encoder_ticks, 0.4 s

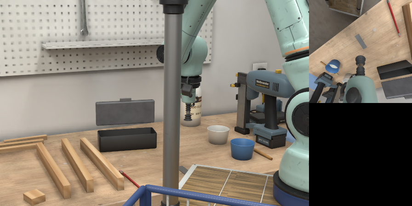R joints -64 20 2 128 -1 33 41, 488 286 169, -1 0 -100, -44 90 0, 40. Camera -621 -22 499, 91 34 -24, 35 -94 1
1318,2273,2072,3499,2038,2423,2509,40

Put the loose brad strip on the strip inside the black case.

1349,2431,2089,3503,1979,2262,2396,40
